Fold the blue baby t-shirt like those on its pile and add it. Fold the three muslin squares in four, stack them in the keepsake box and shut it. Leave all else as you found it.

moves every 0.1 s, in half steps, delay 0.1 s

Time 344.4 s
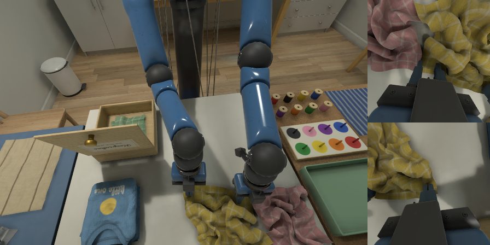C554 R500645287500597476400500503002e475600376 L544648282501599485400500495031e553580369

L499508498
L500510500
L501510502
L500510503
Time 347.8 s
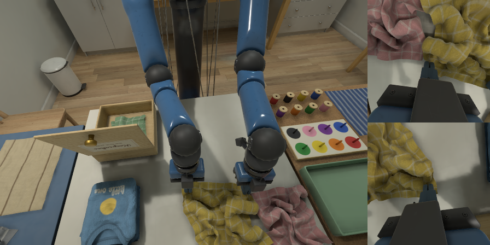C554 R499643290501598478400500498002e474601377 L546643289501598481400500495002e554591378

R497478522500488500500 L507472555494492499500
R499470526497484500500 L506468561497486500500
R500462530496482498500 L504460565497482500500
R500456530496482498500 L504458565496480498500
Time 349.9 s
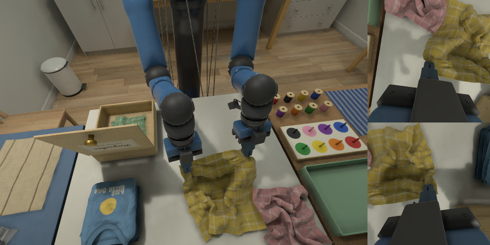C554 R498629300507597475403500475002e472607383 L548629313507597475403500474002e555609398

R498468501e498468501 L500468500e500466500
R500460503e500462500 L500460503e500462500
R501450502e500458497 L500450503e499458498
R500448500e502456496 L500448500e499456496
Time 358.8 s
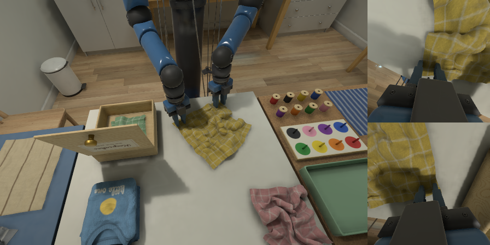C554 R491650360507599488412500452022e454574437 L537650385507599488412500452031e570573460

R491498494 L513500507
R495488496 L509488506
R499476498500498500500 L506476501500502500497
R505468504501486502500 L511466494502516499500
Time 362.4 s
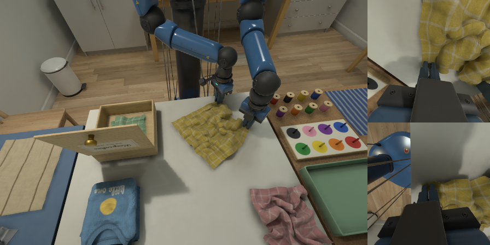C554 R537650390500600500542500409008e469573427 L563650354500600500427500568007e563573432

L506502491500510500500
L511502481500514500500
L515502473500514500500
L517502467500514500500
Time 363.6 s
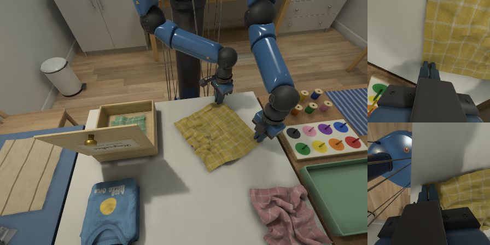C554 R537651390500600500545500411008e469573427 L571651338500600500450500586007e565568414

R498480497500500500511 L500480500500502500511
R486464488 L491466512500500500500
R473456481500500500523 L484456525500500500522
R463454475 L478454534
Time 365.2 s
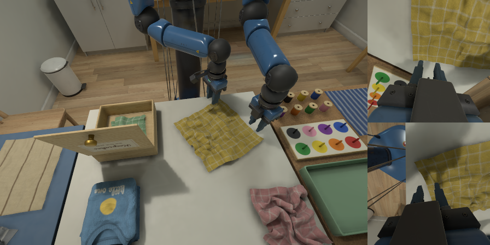C554 R528638382500600500545500411031e463574429 L566639346500600500452500588029e563571425

R447496424500496500500 L480500536500496500503
R448496422500494500500 L480502536
R454496420 L481504535500498500500
R461504416498496501500 L483508533
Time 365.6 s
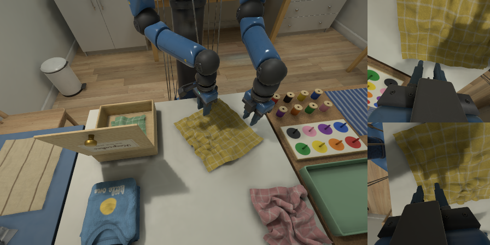C554 R516637364501600501549500413031e464573425 L561639354500600500450501586029e563573433

R468512411 L481514532500498500500
R471520409498498501500 L480520530
R475526411498496501500 L481524527500498500500
R480524422 L483522523
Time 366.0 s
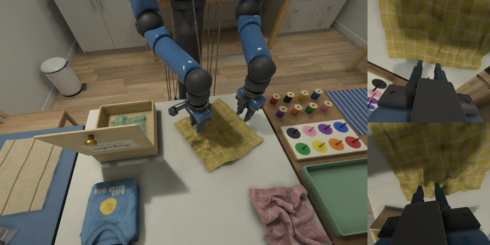C554 R508641344500600500551500414031e468571414 L557642361501600499448501586032e562574440

R483520438498498501500 L487518523501498502500
R490510467 L493510510
R497502490 L498502504
hold
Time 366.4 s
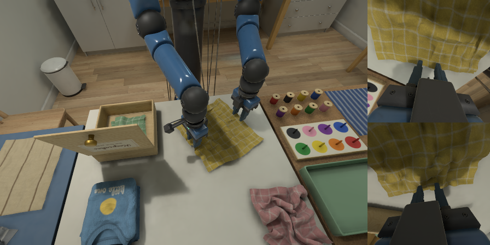C554 R505644333500600500552500415031e471567403 L555646364500600500447500585032e562574443

hold
R501512502 L499508496
R500526500 L501518492
R500526500 L501522492
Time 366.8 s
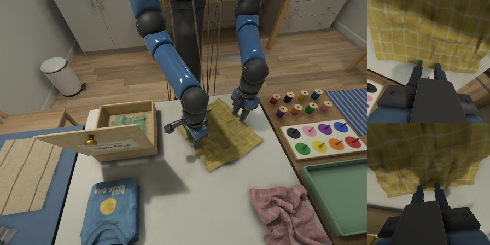C554 R505646334500600500552500415031e471567403 L555647364500600500447500585032e562574442

R500520500 L500520497
R500514500 L500514500
R500510500 L498510501
L498504501500500500497
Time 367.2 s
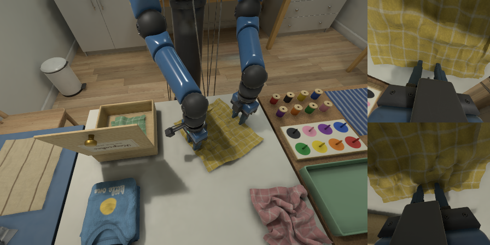C554 R506651333500600500552500415031e472567402 L555651363500600500447500585033e562574441

R498502501 L500502503500500500509
R498502501500498500490 L501502502500500500490
R500502500502498499490 L500502500500500500490
R500502500502500499490 L500502500500500500490
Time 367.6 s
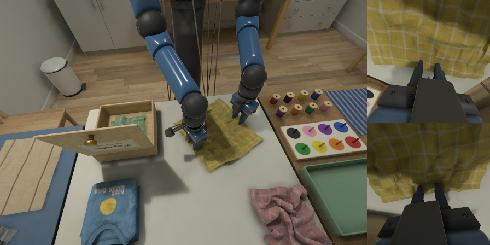C554 R505651333500600500553500415031e472566401 L555651363500600500447500585030e562574441

L500502500500500500490
R498502501500500500496
hold
hold
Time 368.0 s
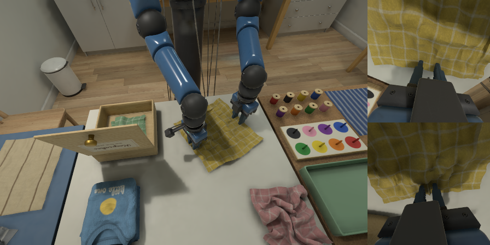C554 R505651333500600500553500415021e472566401 L555651363500600500447500585024e562574440

L501502502500500500496
hold
R500502500500500500497
hold
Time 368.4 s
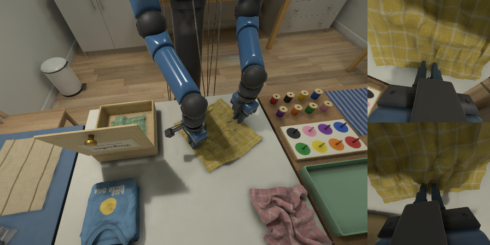C554 R505651333500600500553500415017e472566401 L555651363500600500447500585016e562574441

hold
R500502500500502500493 L500502500500500500492
R500502500500502500493 L500502500500500500492
R500502500500500500495 L500502500500500500495
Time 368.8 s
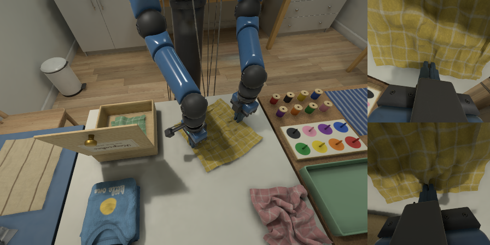C554 R505651333500600500552500415004e472566401 L555651363500600500447500585006e562574441

hold
hold
hold
hold
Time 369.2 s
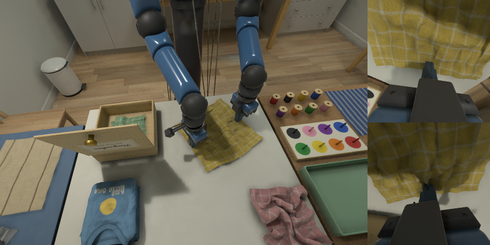C554 R505651333500600500553500415002e472566401 L555651363500600500447500585000e562574441

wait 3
L500494500
L500488500500500500523
L500488500
L498492501500500500540
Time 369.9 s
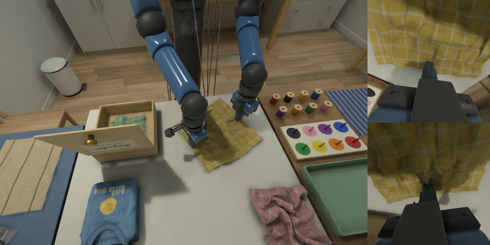C554 R505651333500600500553500415002e472567401 L555649363500600500447500585000e562574441

L497496500500500500540
L497500500500500500540
L499506498500500500533
L500510500
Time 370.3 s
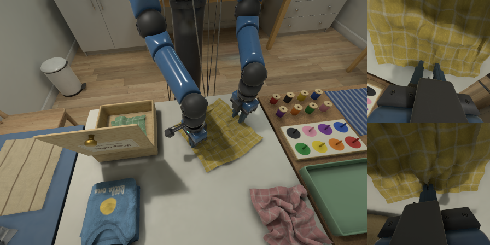C554 R505651333500600500553500415002e472566401 L554649363500600500447500585035e562574441

L502512499
L500512500
hold
L500504500500500500493
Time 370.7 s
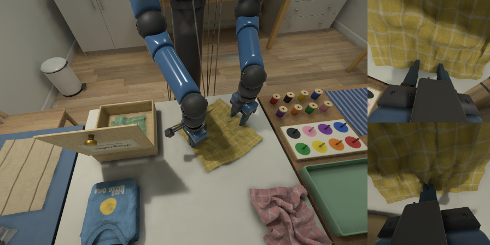C554 R505651333500600500553500415002e472566401 L554651363500600500447500585046e562574441

hold
hold
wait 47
L500504500500500500490
L500504500500500500490
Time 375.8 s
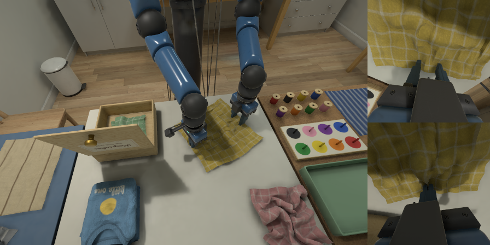C554 R505651333500600500553500415002e472566401 L554651363500600500447500585039e562574440

L500504500500500500490
L501504502500500500490
L501504502500500500490
hold
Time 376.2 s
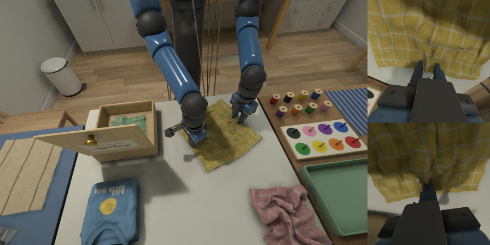C554 R505651333500600500553500415002e472566401 L555651363500600500447500585021e562574440

hold
hold
L500504500500500500490
L500504500500500500490
L501504502500500500495
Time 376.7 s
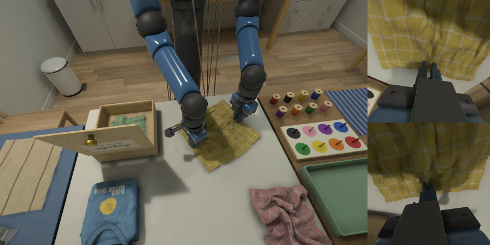C554 R505651333500600500553500415002e472566401 L555651363500600500447500585010e562574440

L501504502500500500495
L498504501500500500495
hold
L501504502
hold
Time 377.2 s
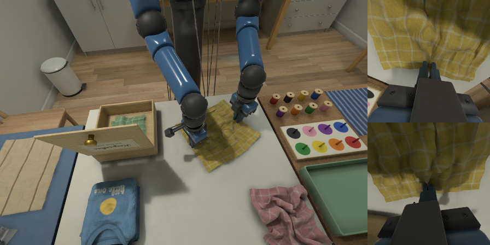C554 R505651333500600500553500415002e472566401 L554651363500600500447501585010e562574440

hold
hold
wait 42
R500484500499500498500 L501486502499500498500
R500464497495500496500 L501466502495500496500
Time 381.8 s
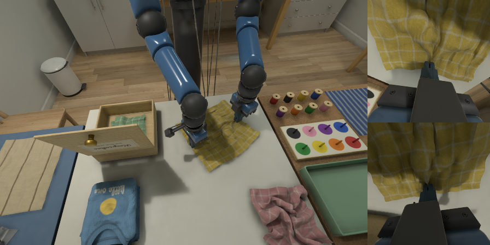C554 R505651333500600500553500415002e472566401 L555651363500600500447501585002e562574440

R501450494492500496500 L502450499492500496500
R500444497493500498500 L502442499492500496500
R501440494495500496500 L503442500495500496500
R503440490494500495500 L506440498494500495500
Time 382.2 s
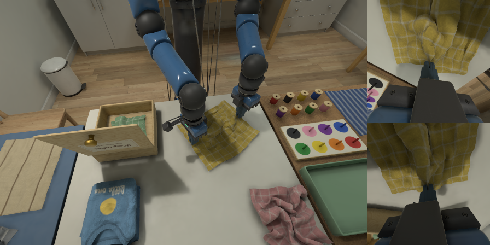C554 R505641333503600495553494415002e469569406 L555641363503600495447506585002e563574445

R509436483490496493500 L510436493490496493500
R517432477486494491500 L514432489487494490500
R526428468484494489500 L524428482484492489500
R534428459484492489500 L529428475484492489500
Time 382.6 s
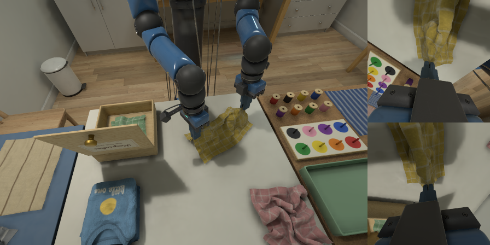C554 R508627329508599487554485417002e468570409 L557627361509599487446515583002e563574448

R540440454483492488500 L533440470484492489500
R544456449483492488500 L536456465483492488500
R549474442484492489500 L541476458486492488500
R557486436487492490500 L546488452487494490500
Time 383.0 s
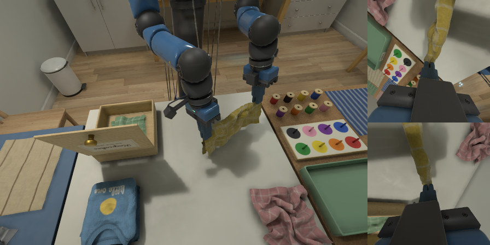C554 R516614319518596476557470423002e470568404 L564614355518595476443530577002e563574447

R562494430488492491500 L550494447487494490500
R564496429487492490500 L550496444487492490500
R552496443487494490500 L542496453490492490500
R534500462488494491500 L529498468490494490500
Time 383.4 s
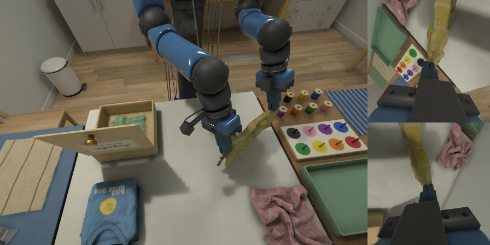C554 R527612306525592470559461429002e477562394 L573612345525592469442540571002e563574441

R513512485492496493500 L510512487492496493500
R497526502 L495526506
R487540515 L487536515
R483542521 L483542521
